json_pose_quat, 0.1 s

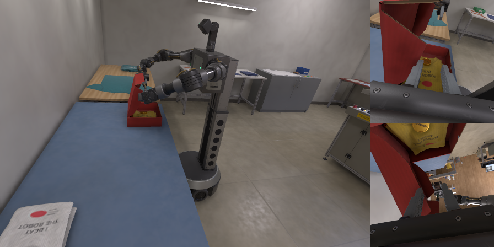R 533 -156 235, -1 93 -38, -100 -1 0, 38. L 528 155 233, -1 -92 -38, -100 1 0, 37. Base. Camera 622 1415 714, -27 -84 -46, -96 24 12
{"right": {"position": [0.533, -0.156, 0.235], "rotation": [0.390, -0.591, 0.584, 0.398], "gripper": 0.038}, "left": {"position": [0.528, 0.155, 0.233], "rotation": [0.395, 0.583, -0.592, 0.391], "gripper": 0.037}, "base": [0.000, 0.000, 0.000]}

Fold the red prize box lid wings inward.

{"right": {"position": [0.515, -0.156, 0.220], "rotation": [0.366, -0.618, 0.573, 0.395]}, "left": {"position": [0.509, 0.155, 0.218], "rotation": [0.397, 0.572, -0.616, 0.367]}}
